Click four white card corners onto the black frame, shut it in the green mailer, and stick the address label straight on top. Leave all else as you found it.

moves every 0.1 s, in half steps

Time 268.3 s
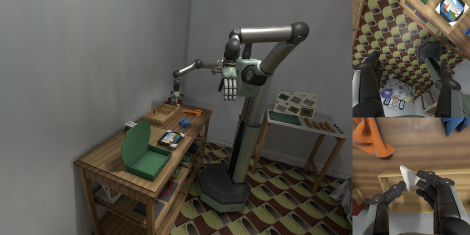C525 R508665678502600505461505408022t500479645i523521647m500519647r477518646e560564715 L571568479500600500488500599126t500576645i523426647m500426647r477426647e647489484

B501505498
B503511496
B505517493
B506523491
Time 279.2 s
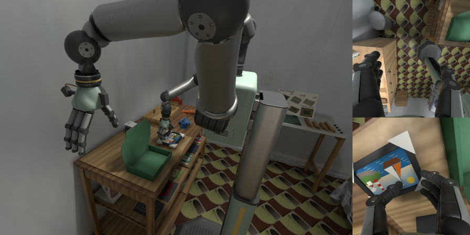C525 R491676531501600501437502423039t500472645i523528647m500528647r477527646e546569563 L446568358500600500539500592126t500576645i523426647m500426647r477426647e515489324

R541498467504426498500e498486501
R540500465502426499500e501490502
R540502465502428499500
R541500467504430500500
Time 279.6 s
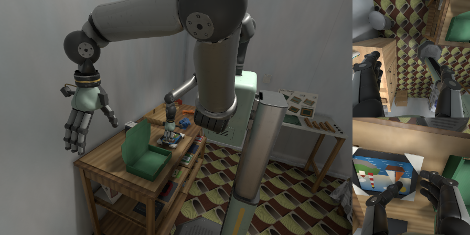C525 R499676524500600504487504401038t500472645i523527647m500527647r477527646e546567564 L446568358500600500539500592126t500576645i523426647m500426647r477426647e515489324

R535500472503446501500
R529500478502464499500
R516500487500484500500
R506500494500494500500
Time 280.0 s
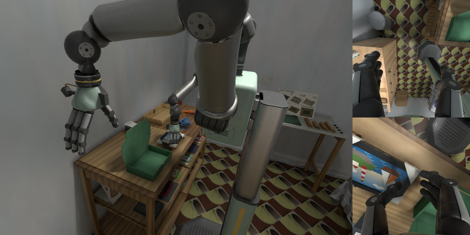C525 R505676519499600505517505402038t500472645i523527647m500527647r477527646e547567564 L446568358500600500539500592126t500576645i523426647m500426647r477426647e515489324

R503500501
hold
R503500501
R501508497503502501500
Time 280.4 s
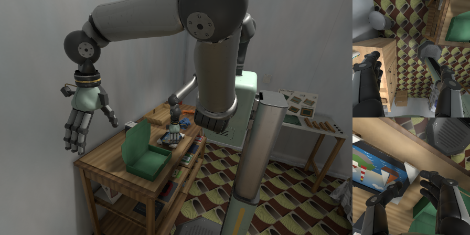C525 R505676519499600506517506402038t500472645i523527647m500527647r477527646e547567564 L446568358500600500539500592126t500576645i523426647m500426647r477426647e515489324

R500520496508504502500
R501530493514504501500
R501534493517504502500
R500530496515504503500
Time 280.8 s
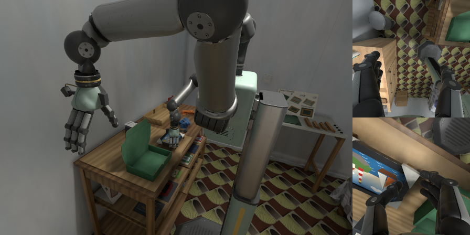C525 R505683518498599516514516402038t500472645i523527647m500527647r477527646e541571560 L446568358500600500539500592126t500576645i523426647m500426647r477426647e515489324

R502522499510504502500
R503510505
R502502512
R502500512500498500500e502492504
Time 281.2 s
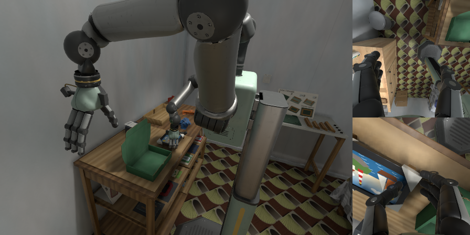C525 R505685520498598519513519403038t500472645i523527647m500527647r477527646e538574559 L446568358500600500539500592126t500576645i523426647m500426647r477426647e515489324

R501500511500496500500
R499498507500494500500
R501498506500494500500
hold
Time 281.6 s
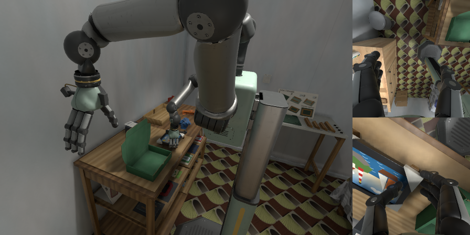C525 R504685521497598519517519403038t500472645i523527647m500527647r477527646e539572559 L446568358500600500539500592126t500576645i523426647m500426647r477426647e515489324

hold
R503496496
R504494491
hold
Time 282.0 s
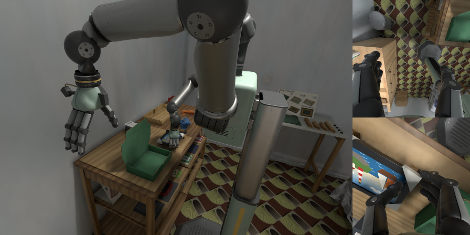C525 R505684520497598519517519403038t500472645i523527647m500527647r477527646e539572559 L446568358500600500539500592126t500576645i523426647m500426647r477426647e515489324

R501498497
hold
hold
R503492501t500502500i500498500m500498500r500499500
R501484502r500500501
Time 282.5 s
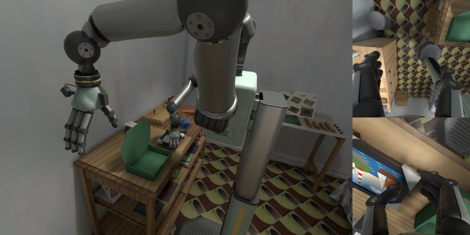C525 R505684520497598519517519403038t500472645i523527647m500527647r477527646e539572559 L446568358500600500539500592126t500576645i523426647m500426647r477426647e515489324

R499482507494494501500r500499500
R498486513488486499500i500499500m500499500r500498500
R495490516485482497500i500499500m500499500
R493496517482478496500
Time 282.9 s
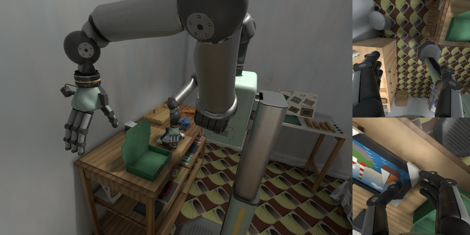C525 R504681522497599512525512404034t500473645i523525647m500525647r477525646e544569563 L446568358500600500539500592126t500576645i523426647m500426647r477426647e515489324

R493502517481478494500
R495504516484482495500
R497508511491488496500
R498512505
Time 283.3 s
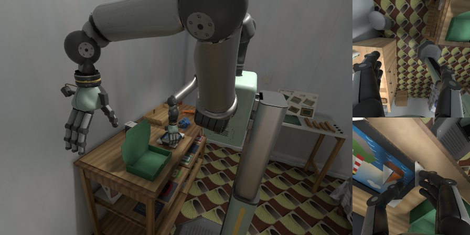C525 R502682525500600500537500407033t500474645i523525647m500525647r477525646e549568565 L446568358500600500539500592126t500576645i523426647m500426647r477426647e515489324

R501514502
R502512499
R505512497
R506512494
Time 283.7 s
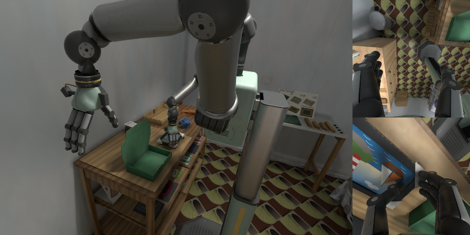C525 R502683525500600500538499408031t500474645i523522646m500522646r477525646e548569564 L446568357500600500539500592126t500576645i523426647m500426647r477426647e515489324

R507510492i500503501
R508508489i500504502m500504502
R506498490i500506502m500506502
R507488492
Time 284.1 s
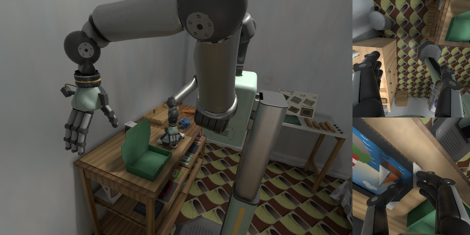C525 R503683523501600500538500408029t500474645i523521645m500521645r477525646e548569564 L446568358500600500539500592126t500576645i523426647m500426647r477426647e514489324

R505476497i500508502m500508502
R503470501i500502500m500502500e503478505
R502480499i500499500m500499500
R502492499
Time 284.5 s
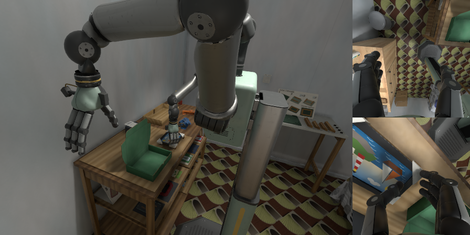C525 R503679523500600500538500407035t500474645i523526647m500526647r477525646e548566565 L446568358500600500539500592126t500576645i523426647m500426647r477426647e515489324

hold
hold
R502470504500486500500t500498500i500502500m500502500r500502500
R502438508500470500500t500495500i500505500m500505500r500505500
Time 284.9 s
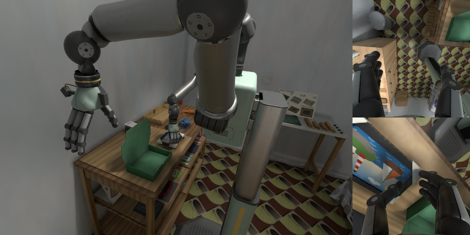C525 R503676523500600500542500409034t500473645i523525647m500525647r477525646e549565565 L446568358500600500539500592126t500576645i523426647m500426647r477426647e515489324

R500420530500450500500t500491500i500509500m500509500r500509500
R499420557500434500500t500489500i500511500m500511500r500511500
R497452583500428500500t500488500i500512500m500512500r500512500
R496490598500430500500t500487500i500512500m500512500r500512500e534480509
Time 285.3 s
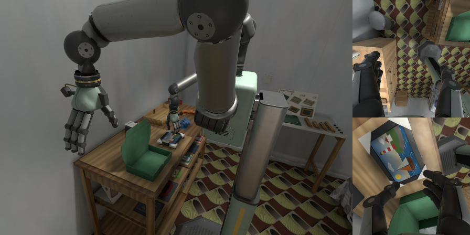C525 R502662534500600500577500436054t500464645i523536647m500536647r477536647e558556569 L446568358500600500539500592126t500576645i523426647m500426647r477426647e515489324

R497522579500446500500t500487500i500512500m500512500r500512500
R499534548502466499500t500487500i500512500m500512500r500512500
R501526520503484501500t500487500i500512500m500512500r500512500
R500508504501494502500t500487500i500512500m500512500r500512500
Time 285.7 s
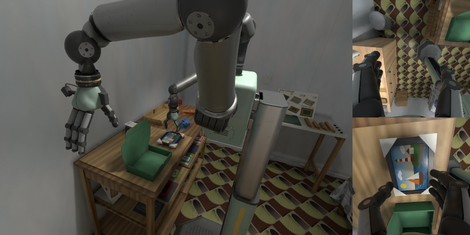C525 R502667547500600500592500460083t500450645i523550647m500550647r477550647e560556570 L446568358500600500539500592126t500576645i523426647m500426647r477426647e514489324

Rt500487500i500512500m500512500r500512500
Rt500488500i500512500m500512500r500512500
Rt500487499i500511499m500511499r500511499
R502498499t500489499i500511499m500511499r500511499
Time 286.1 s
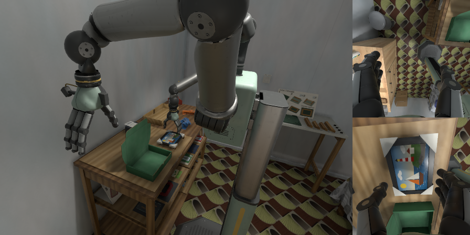C525 R502667547500600500592500461111t500436645i523564647m500564647r477564647e560556570 L446568358500600500539500592126t500576645i523426647m500426647r477426647e515489324

Rt500491500i500510499m500510499r500506500
Rt500495501r500506501
Rr500504500
Rt500494498i500506498m500506498r500508498
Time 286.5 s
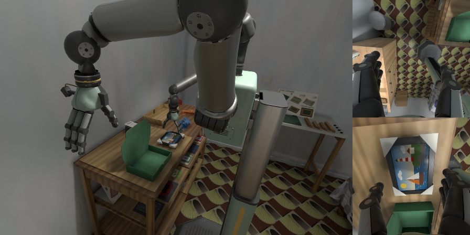C525 R502667546500600500592500461126t500427646i523574646m500574646r477573647e560556570 L446568358500600500539500592126t500576645i523426647m500426647r477426647e515489324

Rt500484491i500515493m500515493r500516492
Rt500475483i500523486m500523486r500522487
Rt500474481i500521486m500520486r500520487
Ri500515488m500515488r500516488
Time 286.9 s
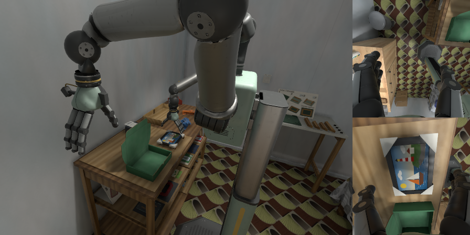C525 R502667546500600500592500461126t500408634i523594635m500594635r477593636e560556570 L446568358500600500539500592126t500576645i523426647m500426647r477426647e515489324

hold
hold
hold
R502516499t500503503i500498502m500497502r500498501
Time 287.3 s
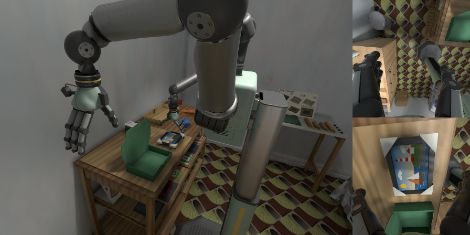C525 R502667546500600500592500461126t500398625i523600630m500600630r477602629e560556570 L446568358500600500539500592126t500576645i523426647m500426647r477426647e515489324

R502534499t500506505i500494503m500494503r500495503
R504550498m500494503r500495503
R504560498t500506505i500495503m500494503r500495503
R504562498t500505504i500497502r500495503
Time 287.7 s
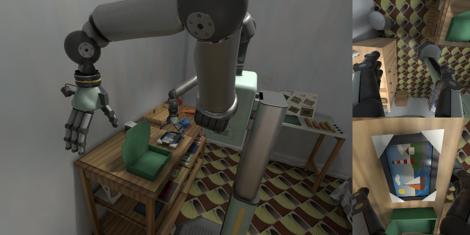C525 R502677546500600500592500461126t500403630i523594634m500593634r477596632e557561569 L446568358500600500539500592126t500576645i523426647m500426647r477426647e515489324

R502562499t500502501r500499500
R502550499t500507504i500494503m500495503r500497502
R502536499t500501501i500499500m500500501r500498501
R502516499t500502502i500499500m500498501
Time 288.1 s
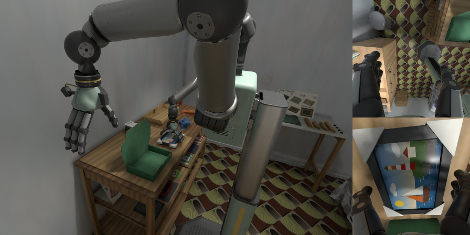C525 R502688546500600500592500461126t500408633i523590636m500590636r477593634e554567567 L446568358500600500539500592126t500576645i523426647m500426647r477426647e515489324

Rt500506505i500498502m500496502r500496503
Rt500499500i500501500m500501499r500499500
Rt500499499i500500501m500500501r500499500
Rt500501501i500497503m500498503r500497502
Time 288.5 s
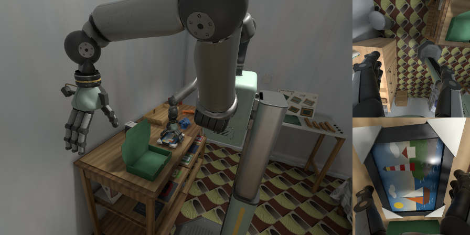C525 R502689546500600500592500461126t500409635i523591636m500590636r477591636e554567567 L446568358500600500539500592126t500576645i523426647m500426647r477426647e515489324

Rt500505504i500492505m500493506r500494505
Rt500509507i500489507m500489507r500490507
Rt500511507i500493504m500493504r500489507
Rt500506503i500495503m500494503r500494503
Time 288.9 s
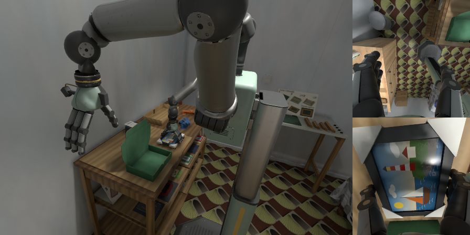C525 R502689546500600500592500461126t500414639i523583642m500583642r477583641e554567567 L446568358500600500539500592126t500576645i523426647m500426647r477426647e515489324

Rt500502501i500499500m500498501r500501500
Rt500510505i500495502m500494503r500497501
Rt500519509i500491504m500489505r500491504
Rt500527510i500487505m500485506r500486505
Rr500488505
hold
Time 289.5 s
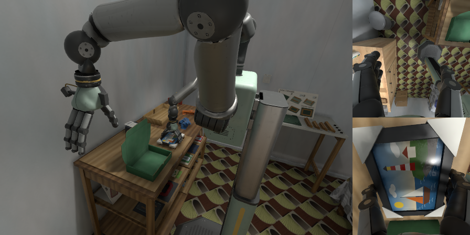C525 R502689546500600500592500461126t500417640i523581642m500581642r477581642e554567567 L446568358500600500539500592126t500576645i523426647m500426647r477426647e515489324

Ri500488505
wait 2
R503494501
R503486501
R502474499e499480503
R501468497e499478503
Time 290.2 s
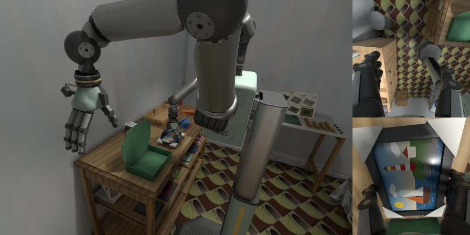C525 R502686546500600500592500461126t500417640i523581642m500581642r477581642e555565567 L446568358500600500539500592126t500576645i523426647m500426647r477426647e515489324

R502474499
hold
hold
hold
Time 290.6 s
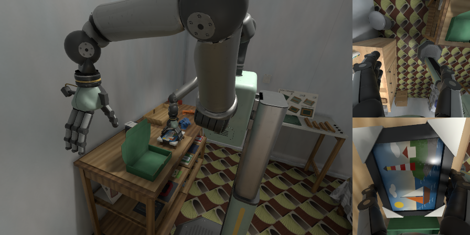C525 R502684546500600500592500461126t500417640i523581642m500581642r477581642e555564568 L446568358500600500539500592126t500576645i523426647m500426647r477426647e515489324

hold
R499474489
R496450475
R486446449
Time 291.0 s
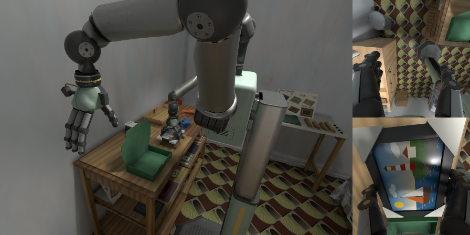C525 R501677543500600500592500461126t500417640i523581642m500581642r477581642e556562568 L446568358500600500539500592126t500576645i523426647m500426647r477426647e515489324

R478456421
R474472405
R471484400t500524509i500486506m500485506r500488505
R471494400e424504464
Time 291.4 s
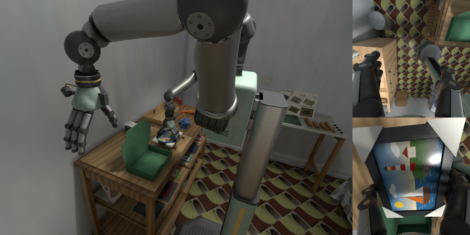C525 R495672522500600500592500461126t500417640i523581642m500581643r477581642e545561564 L446568358500600500539500592126t500576645i523426647m500426647r477426647e515489324

R473496399
R473496399
R473498399
R472498401
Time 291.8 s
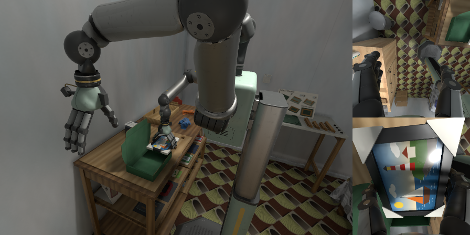C525 R488673501500600500592500461126t500416640i523581643m500581643r477581642e528564554 L446568358500600500539500592126t500576645i523426647m500426647r477426647e515489324

R472498401t500524509i500488505
R470498402e430508429
R466500403
R452504415
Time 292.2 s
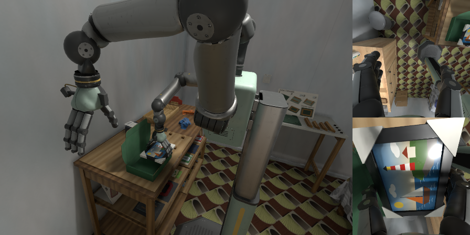C525 R481673480500600500592500461126t500416640i523581643m500581643r477581642e514566539 L446568358500600500539500592126t500576645i523426647m500426647r477426647e515489324

R441508427
R443510460
R454510491
R476506506
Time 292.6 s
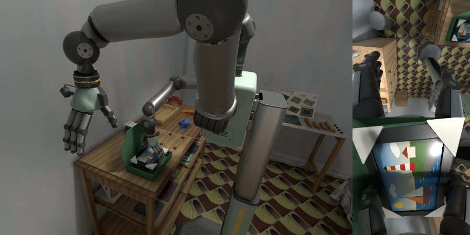C525 R469676472500600500592500461126t500416640i523581643m500581643r477581642e506569526 L446568357500600500539500592126t500576645i523426647m500426647r477426647e515489324

R494500506
hold
hold
R500500504
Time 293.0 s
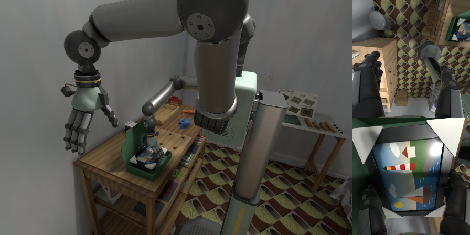C525 R469676473500600500592500461126t500416640i523581643m500581643r477581642e506569526 L446568358500600500539500592126t500576645i523426647m500426647r477426647e515489324

R496502509500502500500
R496508514
R496510514
R498510510
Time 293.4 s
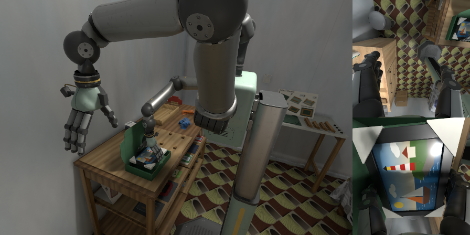C525 R467678475500600500592500460126t500416640i523581643m500581643r477581642e506570526 L446568358500600500539500592126t500576645i523426647m500426647r477426647e515489324

R502510504
R503516501
R502522499
R502526499
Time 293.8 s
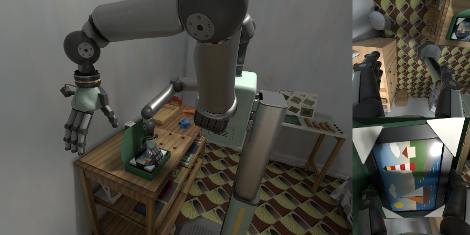C525 R467683475500600500592500460126t500416640i523581643m500581643r477581642e506573526 L446568358500600500539500592126t500576645i523426647m500426647r477426647e515489324

R503530501
R504530503
R503528501
R502520499
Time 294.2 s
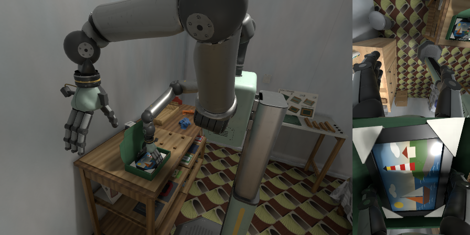C525 R467690475500600500592500460126t500416640i523581643m500581643r477581642e506577524 L446568358500600500539500592126t500576645i523426647m500426647r477426647e515489324

R503516501
R503512501
R503506501
R503502501
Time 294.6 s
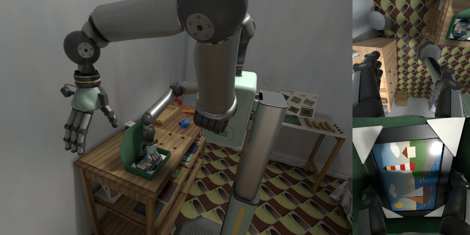C525 R467692475500600500592500460126t500416640i523581643m500581643r477581642e507579523 L446568358500600500539500592126t500576645i523426647m500426647r477426647e515489324

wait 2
Rt500512505i500494502m500493503r500494502
Rt500501500i500500501m500500501r500500501
R503496501t500499500i500501500m500501500r500501500
R503490501t500499500i500501500m500500499r500501500
R503482501m500500499r500500499
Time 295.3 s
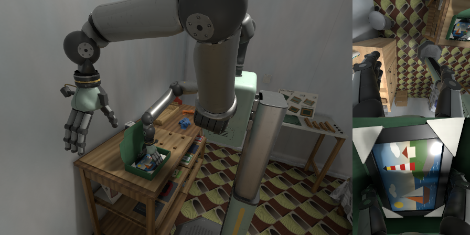C525 R467692475500600500592500460126t500415639i523582642m500582642r477582642e507579523 L446568358500600500539500592126t500576645i523426647m500426647r477426647e515489324

R503476501i500500499
R503472501t500507503i500495502m500495502r500497501
R503468501t500512506i500492503m500492504r500494503
R503460501t500519508i500489505m500489505r500490505e496472505
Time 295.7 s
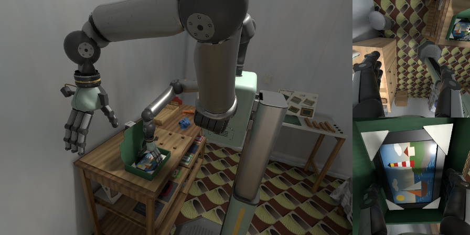C525 R467685475500600500592500460126t500421643i523577644m500577644r477579643e507576525 L446568358500600500539500592126t500576645i523426647m500426647r477426647e515489324

R503448501t500524508i500487505m500487505r500487505
R503436501t500496498i500502499m500503499r500503499
R503426501t500492497i500504499m500504499r500503500
R503436501
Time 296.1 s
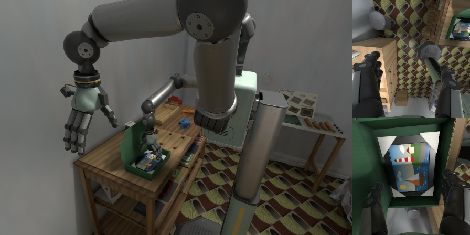C525 R467671475500600500592500460126t500425645i523575645m500575645r477577645e506567528 L446568358500600500539500592126t500576645i523426647m500426647r477426647e515489324

R503470501
R503492501
Rt500499500
hold
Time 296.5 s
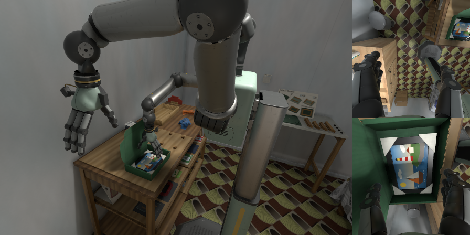C525 R467669475500600500592500460126t500423644i523576645m500576645r477576646e506565528 L446568358500600500539500592126t500576645i523426647m500426647r477426647e515489324

hold
Rt500501500r500499500
Rt500501501i500499501m500499501r500498501
Rt500502501i500498501m500498501
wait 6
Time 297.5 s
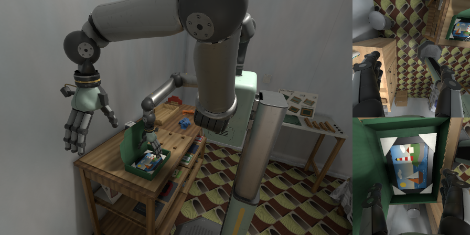C525 R467669475500600500592500460126t500424645i523574646m500574646r477574647e506565528 L446568358500600500539500592126t500576645i523426647m500426647r477426647e515489324

L504500498501498502500
L503506494503496501500
L504512486507494501500
L504516482509490500500
